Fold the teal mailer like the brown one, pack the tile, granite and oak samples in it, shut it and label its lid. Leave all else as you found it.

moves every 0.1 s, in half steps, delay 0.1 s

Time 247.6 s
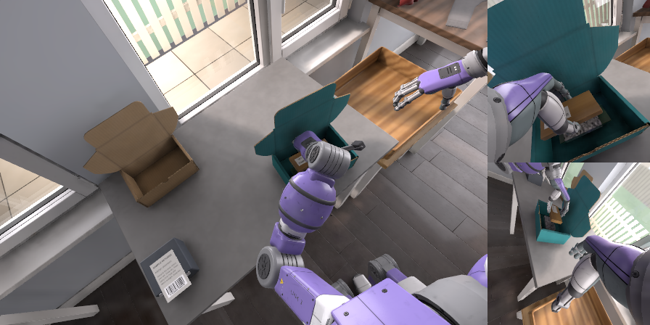C563 R605658364500600500401500514096t515487623i521605624m504606625r487607621e682623314 L530676341518598509546500411049t515486624i521422625m504422625r487422621e499667258

L506558501
L500544500
L500526500e496502486
L500512498
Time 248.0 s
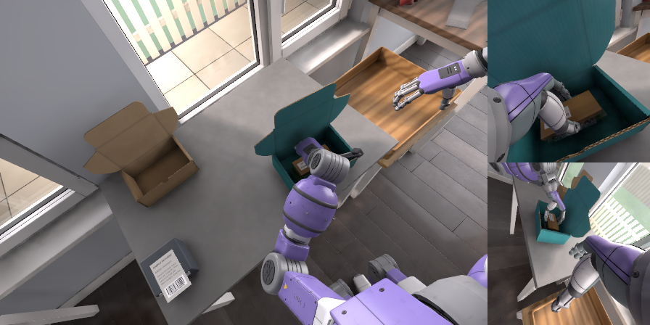C563 R605658364500600500401500514096t515487623i521605624m504606625r487607621e682623314 L531686341519598510546500411050t515486624i521422625m504422625r487422621e500670254

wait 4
Lt501477496i499512498
Lt500489499i500506500m500503500r500502500
Lt500501500i501500500m500499500r500499500
Li500499500
Lt500501500i500498500m500498500r500498500
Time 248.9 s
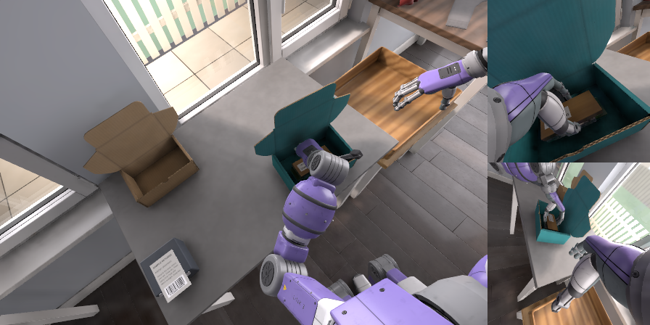C563 R605658364500600500401500514096t515487623i521605624m504606625r487607621e682623314 L531686341519598510546500411053t515489624i521420625m504420625r487421621e500669253

Lt500501500i500498500m500498500r500498500
Lt500503500i500497500m500497500r500496500
Lt500507500i500492500m500492500r500492500
Lt500505500i500493500r500493500
Lm500496500
